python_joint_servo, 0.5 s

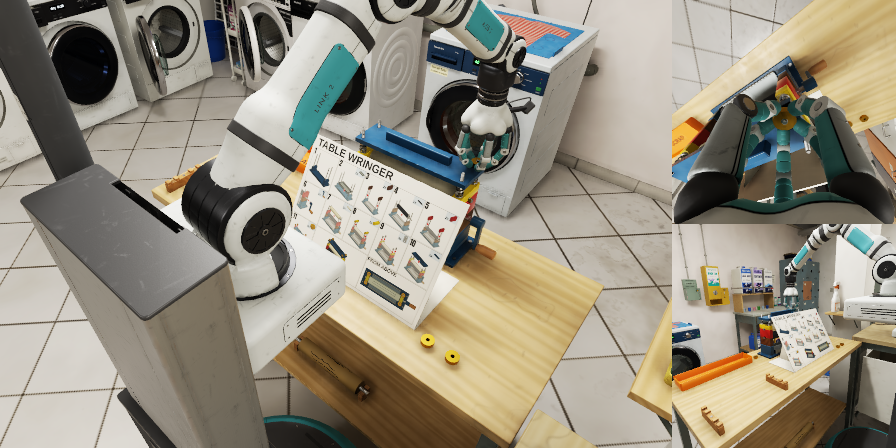R joints 7 40 84 0 55 170, 672 -69 259, 0 0 -100, -100 -6 0, 23, tips 0 -20 147, 19 -5 146, 10 17 146, -12 15 146, -17 -7 146. Torso joints 817. Base. Camera -221 -429 879, 56 49 -67, 66 -75 -1
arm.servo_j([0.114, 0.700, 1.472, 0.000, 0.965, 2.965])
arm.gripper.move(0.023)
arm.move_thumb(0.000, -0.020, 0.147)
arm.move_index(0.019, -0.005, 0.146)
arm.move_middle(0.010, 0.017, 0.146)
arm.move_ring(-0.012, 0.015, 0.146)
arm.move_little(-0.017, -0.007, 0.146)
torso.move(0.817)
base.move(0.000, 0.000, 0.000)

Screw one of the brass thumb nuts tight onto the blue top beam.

arm.servo_j([0.113, 0.702, 1.469, -0.003, 0.967, 2.567])
arm.gripper.move(0.028)
arm.move_thumb(0.000, -0.023, 0.146)
arm.move_index(0.022, -0.006, 0.146)
arm.move_middle(0.013, 0.019, 0.146)
arm.move_ring(-0.014, 0.018, 0.146)
arm.move_little(-0.020, -0.007, 0.146)
